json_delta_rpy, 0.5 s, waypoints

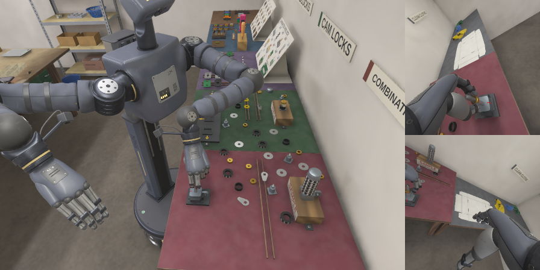R 330 -500 273, 0 0 -100, 100 9 0, 96, tips 15 -12 123, 21 106 124, 4 106 125, -13 107 122, -28 104 102. L 401 -201 97, 0 0 -100, -77 64 0, 15, tips 15 -33 124, 23 -63 125, 6 -63 125, -10 -43 57, -22 -42 51. Camera 759 -569 753, -48 58 -66, 79 60 -5

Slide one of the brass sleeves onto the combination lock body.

{"right": {"position": {"x": 0.0, "y": 0.1, "z": 0.2}, "thumb": {"thumb_x": -0.1, "thumb_y": 0.1, "thumb_z": 0.0}, "ring": {"ring_x": 0.0, "ring_y": -0.1, "ring_z": 0.0}}, "left": {"position": {"x": -0.1, "y": 0.3, "z": -40.5}, "rotation": {"roll": 0.0, "pitch": 0.0, "yaw": -0.1}, "grip": 0.00, "thumb": {"thumb_x": 0.0, "thumb_y": -8.0, "thumb_z": -2.0}, "index": {"index_x": 0.0, "index_y": 3.0, "index_z": -1.0}, "middle": {"middle_x": -1.0, "middle_y": 6.0, "middle_z": -2.0}, "ring": {"ring_x": 0.0, "ring_y": 0.0, "ring_z": -1.0}, "little": {"little_x": 0.7, "little_y": 0.8, "little_z": 0.6}}}
